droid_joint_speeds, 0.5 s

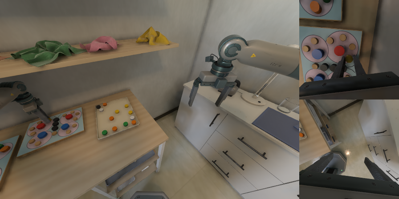R joints 106 53 -88 117 -75 98 -115, 515 -270 241, 0 0 -100, 0 -100 0, 128. L joints 60 70 -55 65 -102 91 -54, 562 710 35, 0 0 -100, 72 70 0, 31. Torso joints 631. Base. Camera 139 2 585, 76 1 -65, 1 -100 0

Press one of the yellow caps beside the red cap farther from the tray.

[0.00, 0.00, 0.00, 0.00, 0.00, 0.00, 0.00, 0.00, -0.01, 0.00, 0.00, 0.01, 0.00, -0.01, 0.01, 0.64, 0.000, 0.000, 0.000, 0.000]
